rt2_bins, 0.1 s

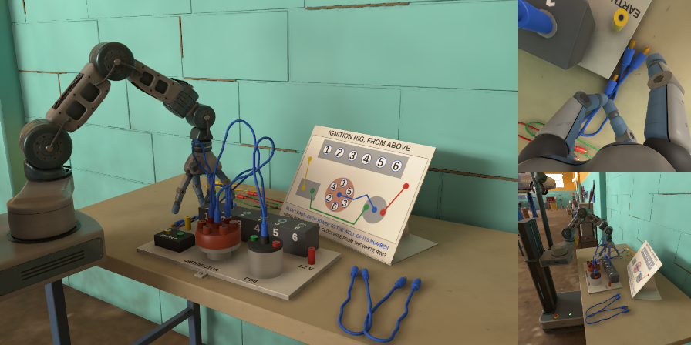R 551 12 41, -1 0 -100, 19 98 0, 0, tips 0 -6 158, 98 0 156, 0 8 159, -98 0 156. Base. Camera -398 -1075 529, 71 65 -27, 67 -74 -2

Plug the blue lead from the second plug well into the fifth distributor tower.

0 120 133 132 129 128 121 255 128 128 128 128 128 128 128 128 128 128 128 128 128 128 128
